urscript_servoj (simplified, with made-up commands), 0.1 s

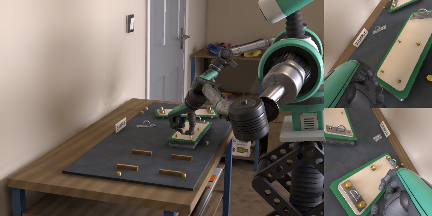R joints 38 98 -44 119 107 -41 -28, 427 -335 74, -1 -1 -100, 74 67 -1, 18, tips 17 24 106, 17 70 108, 6 43 74, -10 40 66, -21 39 59. L joints 45 70 -50 139 51 -63 35, 399 146 63, 0 0 -100, -86 51 0, 6, tips 18 -31 106, 18 -61 108, 7 -44 64, -9 -41 57, -21 -41 52. Torso joints 228. Base. Camera -3 1742 600, 28 -92 -26, -96 -29 1
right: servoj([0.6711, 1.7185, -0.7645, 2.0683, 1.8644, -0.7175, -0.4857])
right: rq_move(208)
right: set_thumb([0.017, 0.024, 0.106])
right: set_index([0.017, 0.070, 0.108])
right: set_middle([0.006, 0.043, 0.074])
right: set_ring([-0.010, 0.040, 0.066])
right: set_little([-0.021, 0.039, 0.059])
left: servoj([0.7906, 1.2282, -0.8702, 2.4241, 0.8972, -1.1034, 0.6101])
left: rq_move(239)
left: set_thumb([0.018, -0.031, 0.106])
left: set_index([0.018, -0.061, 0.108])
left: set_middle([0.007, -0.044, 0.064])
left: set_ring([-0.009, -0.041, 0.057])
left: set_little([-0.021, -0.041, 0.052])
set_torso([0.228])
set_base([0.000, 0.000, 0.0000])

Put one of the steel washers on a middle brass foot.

right: servoj([0.6610, 1.8010, -0.8195, 2.0294, 1.8992, -0.6157, -0.4439])
right: rq_move(207)
right: set_index([0.017, 0.069, 0.108])
left: servoj([0.8328, 1.0755, -0.9158, 2.3961, 0.8997, -1.1621, 0.5017])
left: rq_move(255)
left: set_thumb([0.018, -0.034, 0.104])
left: set_index([0.019, -0.055, 0.105])
left: set_middle([0.007, -0.045, 0.064])
left: set_ring([-0.010, -0.042, 0.057])
set_base([0.000, 0.000, 0.0001])
